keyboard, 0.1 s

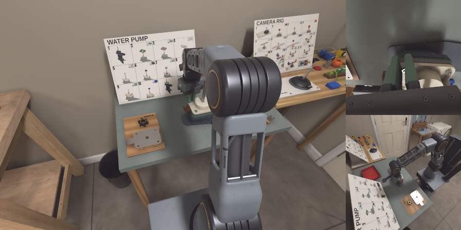R 73 494 537, 0 100 0, 87 0 50, 9. Base. Head -14 49. Camera 590, 0 75 66, 100 0 0

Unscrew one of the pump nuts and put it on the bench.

> a2 s3 q13 x9
